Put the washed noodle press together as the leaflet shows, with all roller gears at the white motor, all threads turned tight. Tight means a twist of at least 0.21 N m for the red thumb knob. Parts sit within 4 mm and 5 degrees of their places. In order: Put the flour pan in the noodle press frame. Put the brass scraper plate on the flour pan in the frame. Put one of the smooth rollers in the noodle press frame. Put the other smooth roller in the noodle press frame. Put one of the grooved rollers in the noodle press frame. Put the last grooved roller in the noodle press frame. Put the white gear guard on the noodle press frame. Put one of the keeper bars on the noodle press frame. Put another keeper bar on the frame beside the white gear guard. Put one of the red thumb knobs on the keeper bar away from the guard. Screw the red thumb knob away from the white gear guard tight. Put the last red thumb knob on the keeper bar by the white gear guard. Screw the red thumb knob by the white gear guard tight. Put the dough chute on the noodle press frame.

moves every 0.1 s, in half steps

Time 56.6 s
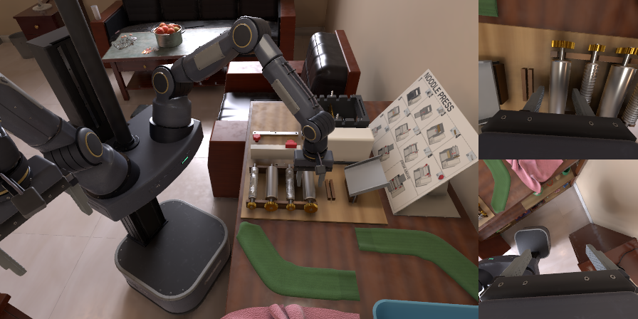C543 R422602313500600500448500415110e368548371 L546687409500600500400500510055e504583458

L498520500
L498512500
hold
hold
L500498502500500500472
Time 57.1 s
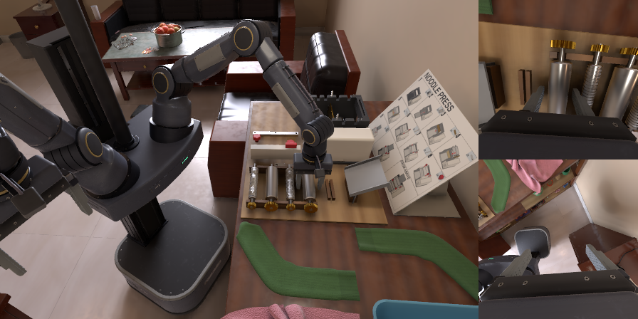C543 R422602313500600500448500415110e368548371 L546689409500600500400500510055e504584457

hold
hold
hold
hold
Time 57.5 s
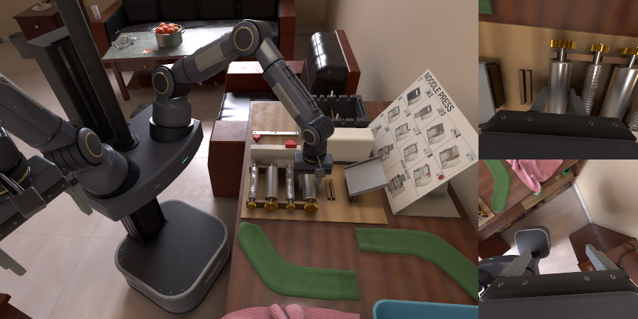C543 R422602313500600500448500415110e368548371 L546689409500600500400500510039e504585457

hold
L498494502
L498482502
L498468502
L500456500
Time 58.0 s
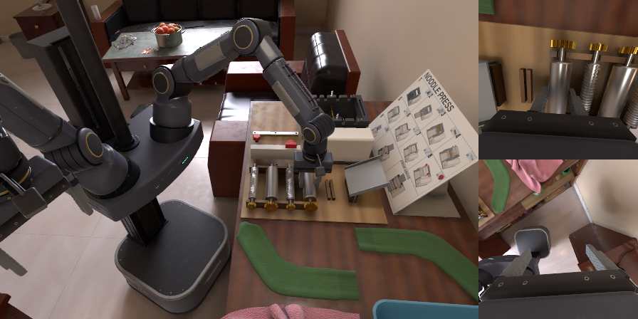C543 R422602313500600500448500415110e369548371 L546688409499600500400499510039e504583458

L500456500
L500470500
hold
hold
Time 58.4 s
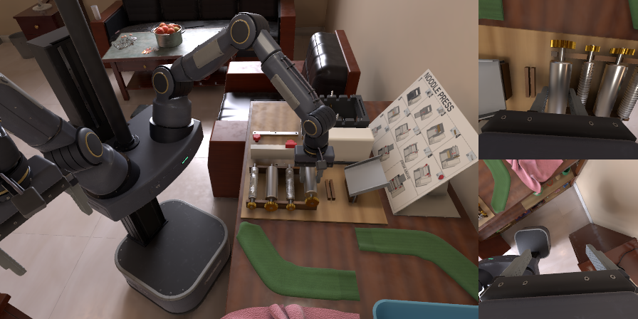C543 R422602313500600500448500415110e368548371 L546682409500600500400500510039e502581459

hold
hold
L498494504
hold
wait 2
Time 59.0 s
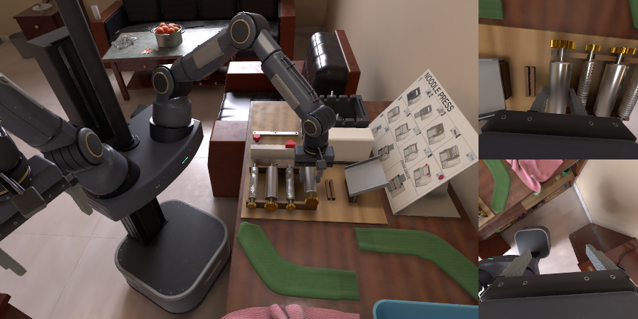C543 R422602313500600500448500415110e368548371 L546682409500600500400500510039e502581459

L503468508500500496500
L507440513499500492500
L514410521499500488500
L519396528499500486500
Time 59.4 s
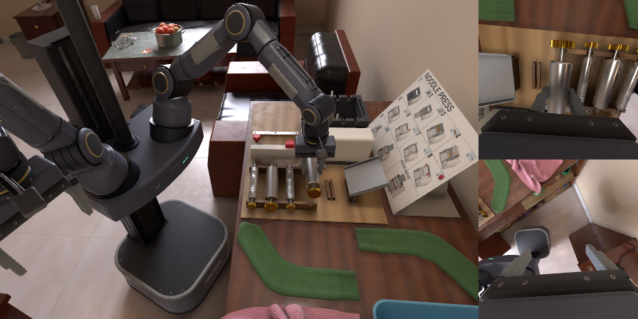C543 R422602313500600500448500415110e368548371 L548672411505600500401505510039e499574462

L530390540498500482500
L537400551498500480500
L548418568498500478500
L558440583498500476500
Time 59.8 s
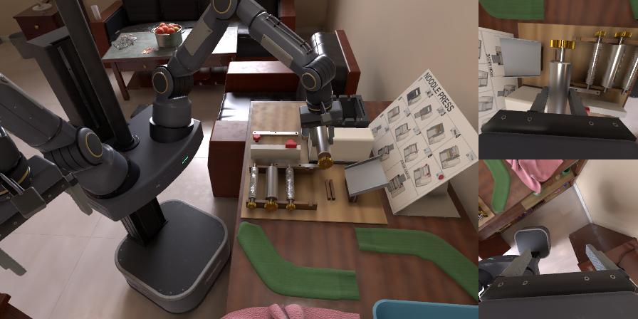C543 R422602313500600500448500415110e368548371 L555653420517598498402518510039e491564472

L562464593498500476500
L565480595496500478500
L567490600498500476500
L565494597498500476500
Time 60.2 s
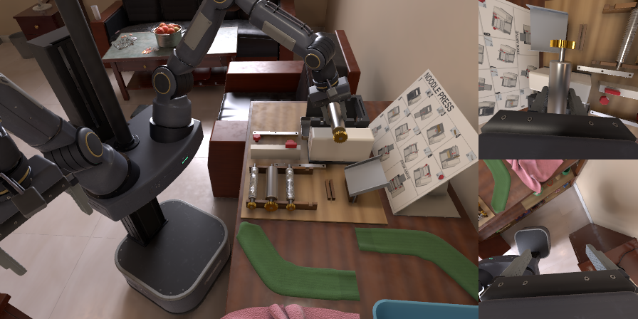C543 R422601313500600500448500415110e368548371 L571647443536593496407536509039e489561483

L565500597498500476500
L565506597498500476500
L562512593498502478500
L562516593498500480500
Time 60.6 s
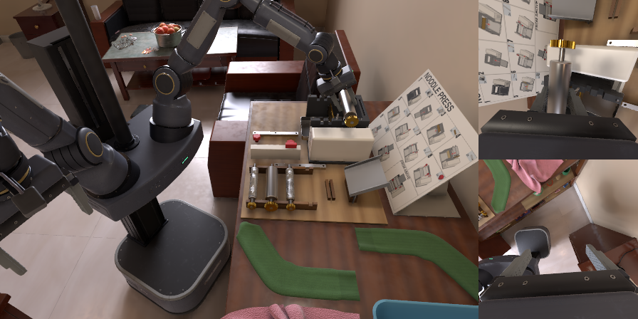C543 R422601313500600500448500415110e368548371 L586650464551586494415551509039e490563492

L556518583498500482500
L546520568499500486500
L528524546499500490500
L512522519
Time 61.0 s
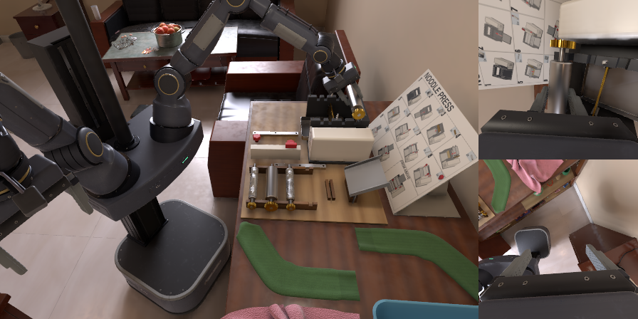C543 R422601313500600500448500415110e368548371 L596656479559580494420559509039e495569498

L500512502
L498502498
hold
hold
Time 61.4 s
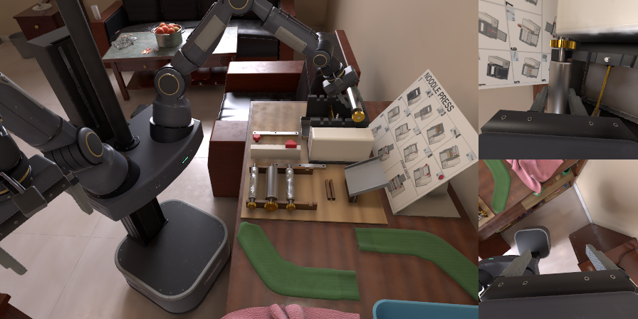C543 R422601313500600500448500415110e368548371 L597659479560580494420560509039e496570498

hold
hold
hold
L498492498
hold
L496492498
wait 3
L496494500
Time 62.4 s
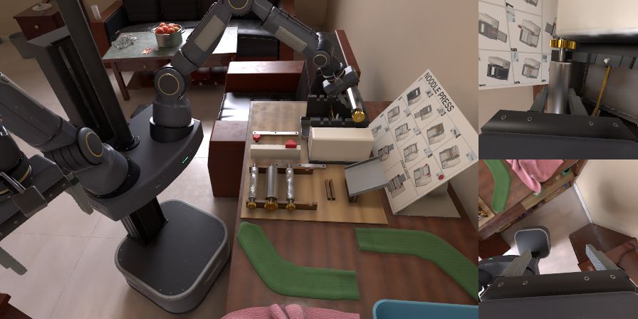C543 R422601313500600500448500415110e368548371 L597658479559580493420560509039e496570498

L496496500498500498500
L496500500
L498502500500500498500
L498504500
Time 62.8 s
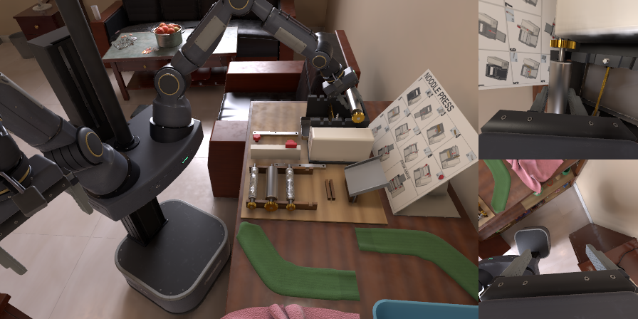C543 R422601313500600500448500415110e368548371 L596659479560580493421560508039e497570498

L496504500
L496504500
L496504500
L498502500
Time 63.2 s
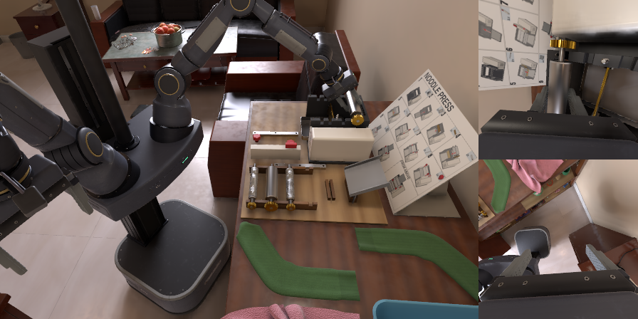C543 R422601313500600500448500415110e368548371 L596662479560580493421560509039e498571498

L498502500
L496504500
L496504500
L496504500
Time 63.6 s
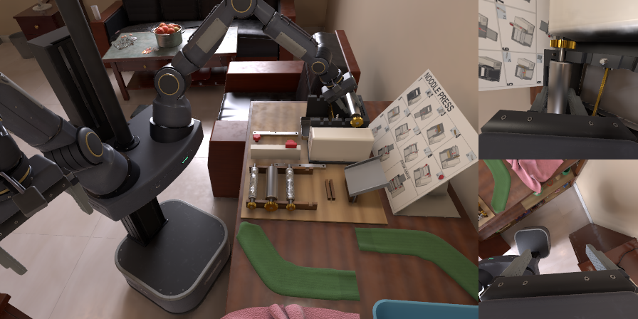C543 R422601313500600500448500415110e368548371 L596664479560580493421560508039e498572497

L498504500
L496504500
L496502500
L496504500
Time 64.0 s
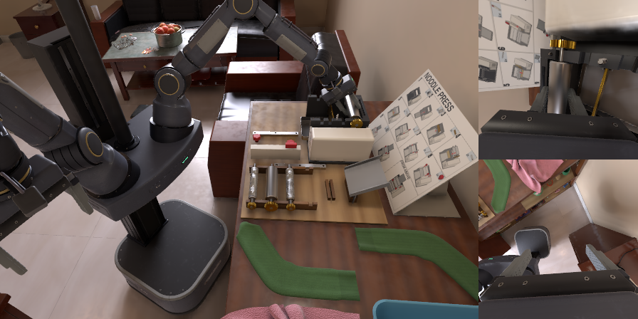C543 R422601313500600500448500415110e368548371 L596666479560580493421560508039e499573497

L498504500
hold
hold
L498502500500500500510
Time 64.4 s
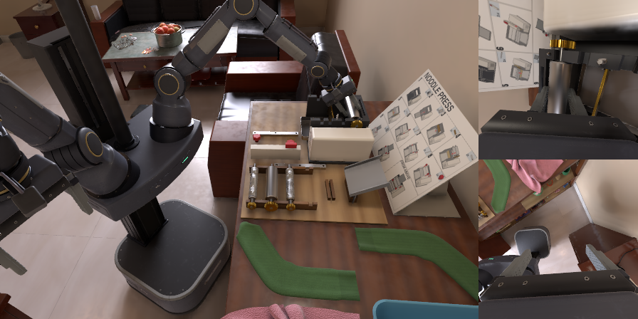C543 R422601313500600500448500415110e368548371 L597667479560579493421561508039e500573497

L498502500500500500507
hold
hold
L494496501
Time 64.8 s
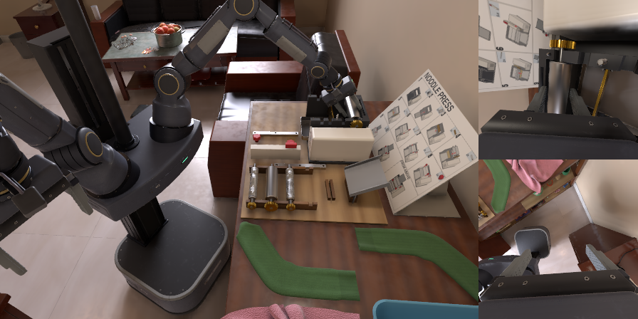C543 R422602313500600500448500415110e369548371 L597668479560579493421561508046e500574497

L480478500
L464456497500500502500
L448438481501500506500
L436436461501500510510
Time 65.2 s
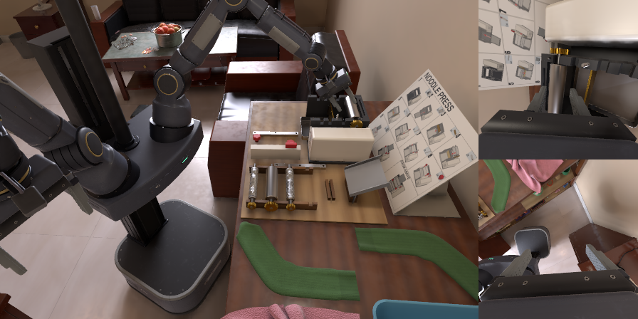C543 R422601313500600500448500415110e369548371 L588658476558581493419558509046e493567497

L427446442501500514500
L420464431502500518500
L415482423504500520500
L413496421504498522500
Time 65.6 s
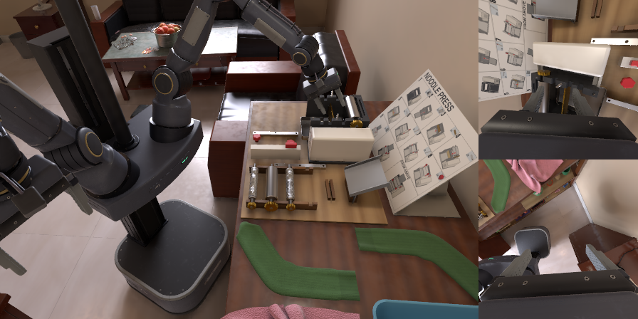C543 R422602313500600500448500415110e369548371 L573651463549587494413549509056e484558492

L413506421502498524500
L413512423502500524500
L413520423502500524500
L413528423502500524500
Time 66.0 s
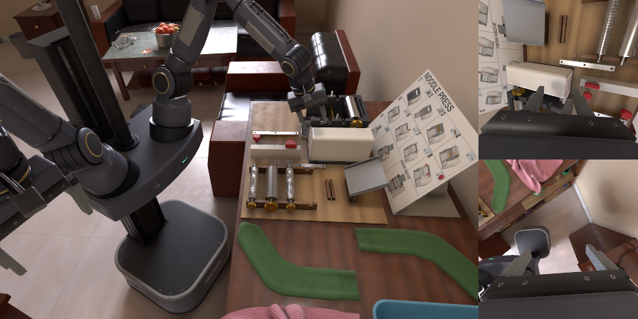C543 R422602313500600500448500415110e369548371 L552655443531595497405531509056e481556486

L415536425502500524500
L417540429502500524500
L418544431502500522500
L420546431502500522500
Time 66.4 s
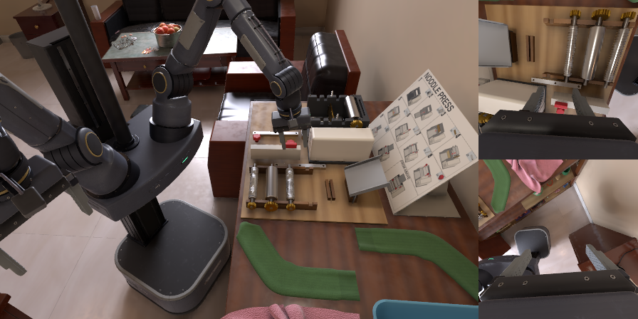C543 R422602313500600500448500415110e369548371 L534664428514599499402514510056e484558477

L419546429502500520500
L422546431502500518500
L435544442501500514500
L450540456499500510500
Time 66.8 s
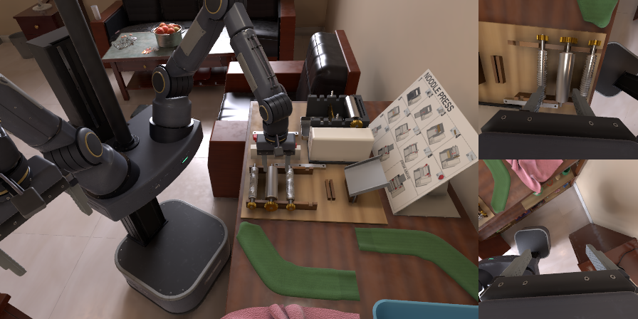C543 R422602313500600500448500415110e369548371 L519674414502600500400502510056e488563465

L472536476499500506500
L487532493
L498518500
L498506502
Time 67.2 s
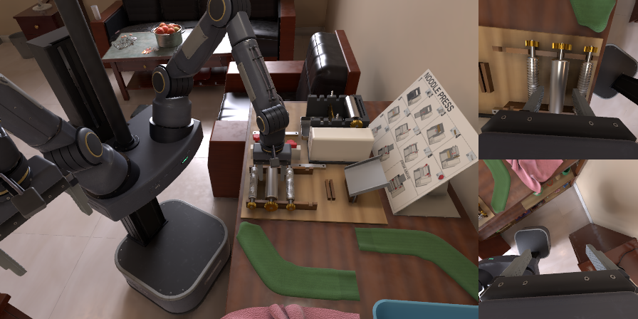C543 R422602313500600500448500415110e369548371 L516680411500600500400500510056e490566461

hold
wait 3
L500500504
L502500504
hold
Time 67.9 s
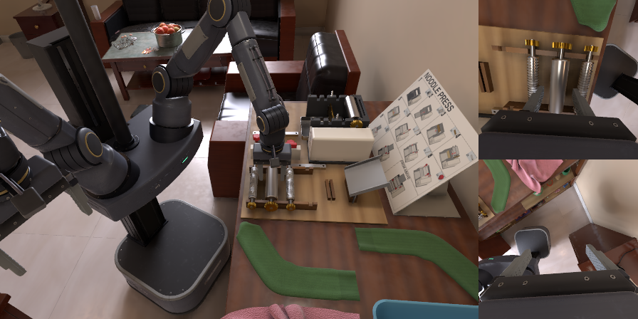C543 R421602313500600500448500415110e369548371 L516680412500600500400500510056e490566461

hold
hold
L498512502
L498524502
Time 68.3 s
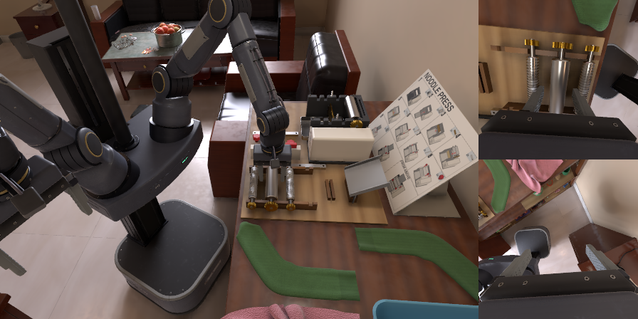C543 R421602313500600500448500415110e369548371 L516682412500600500400500510056e491566460

L498528502
L498526502
L498524502
L500520502
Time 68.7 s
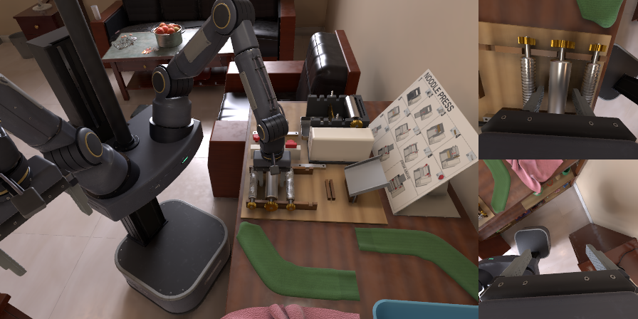C543 R422602313500600500448500415110e369548371 L516688412500600500400500510056e493569458

L500512502
hold
hold
L498498502500502502471
hold
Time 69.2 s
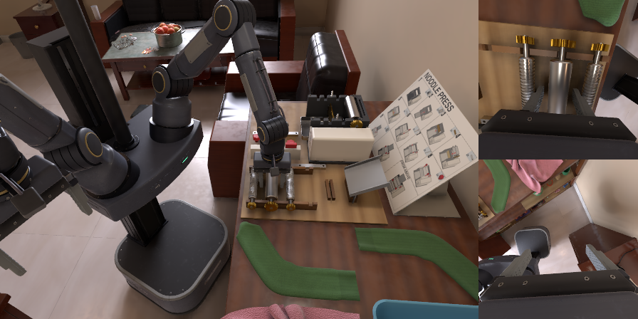C543 R421602313500600500448500415110e369548371 L516689412500600500401500510056e493570457

L498500500500500500500
hold
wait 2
L498496500
L500484500
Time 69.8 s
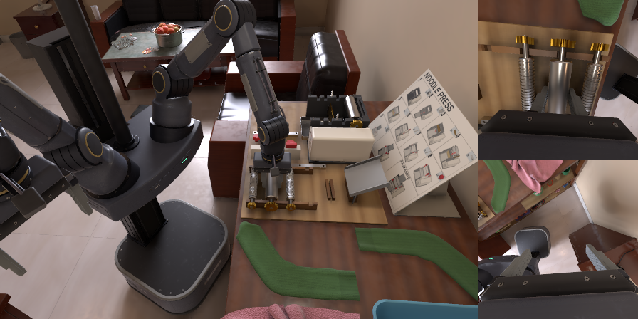C543 R422602313500600500448500415110e369548371 L516689412500600500401500510039e493570457

L500470500
L500458500
L498460502
L500470502
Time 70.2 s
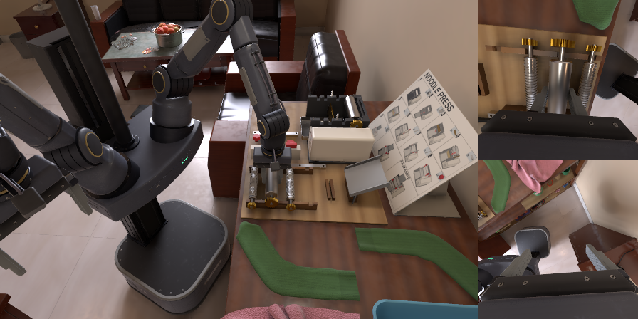C543 R421601313500600500448500415110e368548371 L516683412500600500401500510039e491567460

L500484502
hold
hold
L509470511500500498500
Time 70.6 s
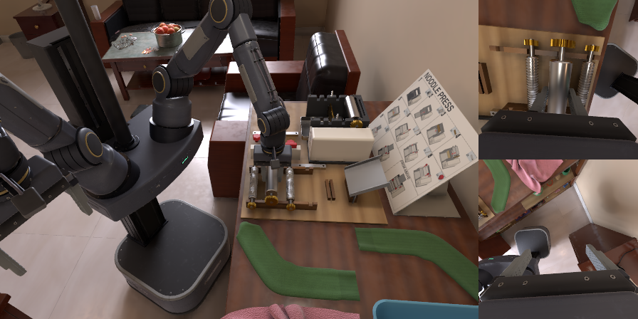C543 R422602313500600500448500415110e368548371 L516682412500600500401500510039e491567460

L520442524500500496500
L531418537497500492500
L542404544497500488500
L548394548499500486500
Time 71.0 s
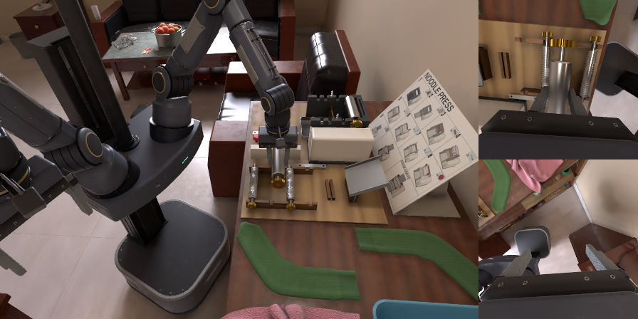C543 R422602313500600500448500415110e368548371 L522669417504600499401504510039e485559471

L551392552499500486500
L555398557499500486500
L562406563499500484500
L571424572499500484500
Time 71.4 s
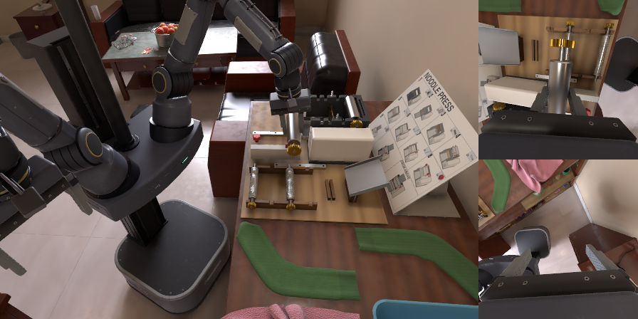C543 R422602313500600500448500415110e369548371 L534647429514599498402515510039e477553483

L579442579499500484500
L584464587499500484500
L586480589498500482500
L586488589498500482500
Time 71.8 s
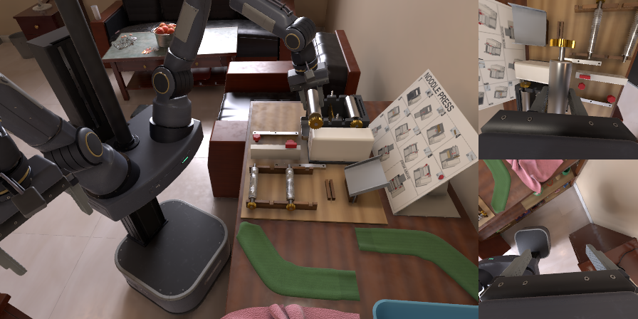C543 R422601313500600500448500415110e369548371 L552637447526597497404526510039e476553491

L586490591498500482500
L586494591497500484500
L584498587497500484500
L582508583499498484500
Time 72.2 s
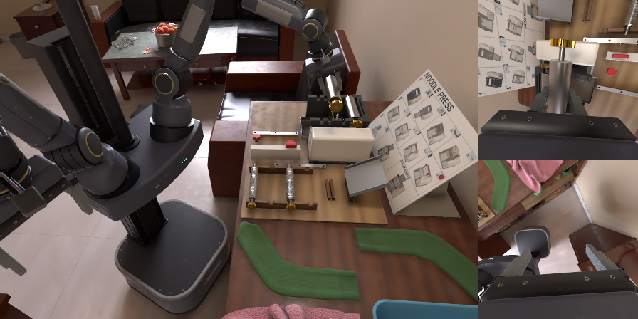C543 R422601313500600500448500415110e369548371 L573637469538592495408539510039e481556495

L568526570499498486500
L549554550499500488500
L529576532499500490500
L511576513499500492500
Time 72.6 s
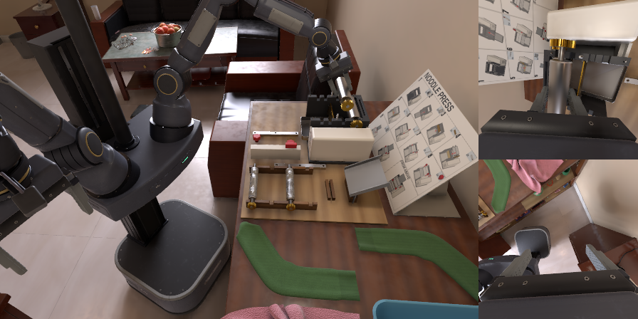C543 R422601313500600500448500415110e369548371 L585649481546589495412546509039e489563497

L500554500499500494500
L495530494
L496510496
hold
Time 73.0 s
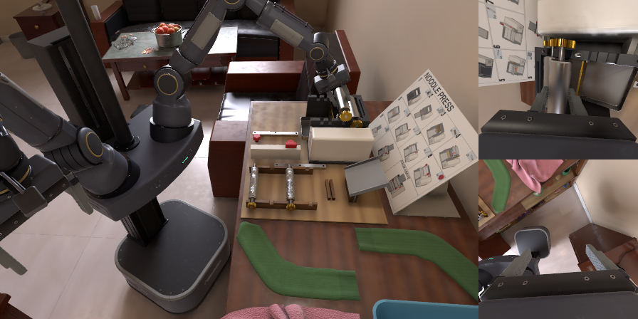C543 R422601313500600500448500415110e368548371 L586658481548588495413548509039e492566497

hold
hold
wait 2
L496492496
hold
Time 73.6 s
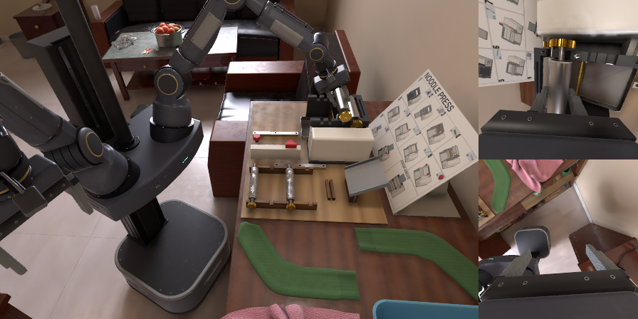C543 R422601313500600500448500415110e368548371 L586658481548588495413548509039e492565497

hold
hold
L496494500
L498496500500500498500
L498498500
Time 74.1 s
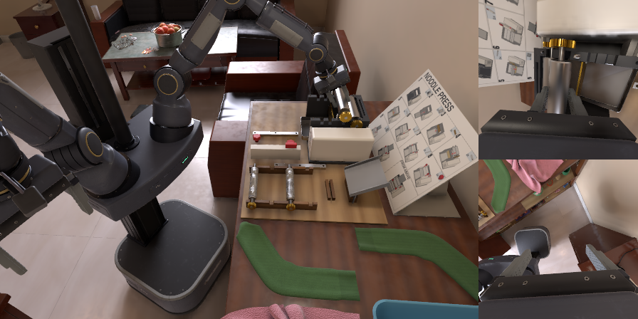C543 R422601313500600500448500415110e368548371 L586659480548587495413548509039e492565497

L498502500
L496504500
L496504502
L496502502
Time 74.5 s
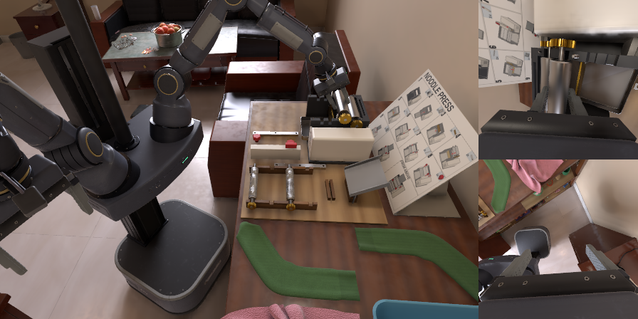C543 R422601313500600500448500415110e368548371 L586661481548588495413548509039e493566497

L498502500
L498504500
L498504500
L496504500
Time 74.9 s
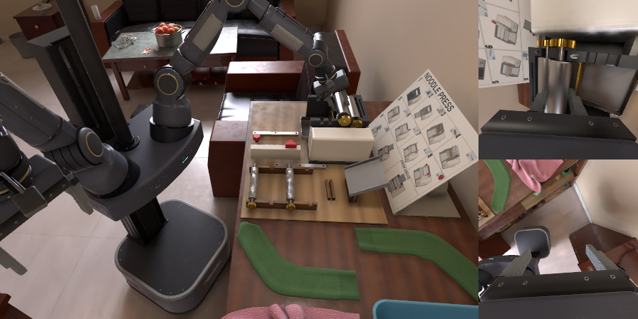C543 R422601313500600500448500415110e368548371 L586663480548587495413548509039e494567496

L496502500
L496504500
L496504500
L498504500
